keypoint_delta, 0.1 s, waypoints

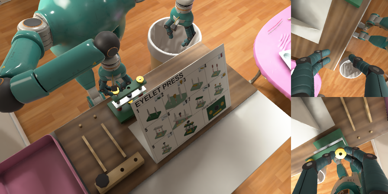R -104 708 446, 0 100 0, -98 0 -22, 19, tips 0 -18 145, 12 19 146, -12 19 146. L 137 686 680, 0 100 0, -85 0 52, 46, tips 0 32 145, 12 -31 146, -12 -31 146. Base. Camera 900, 0 86 51, 100 -1 0

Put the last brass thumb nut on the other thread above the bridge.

R500505503490501494517501500t500511496i500489496m500490497 L500500500504500498496500502t500499500i500500500m500500500 B500500500
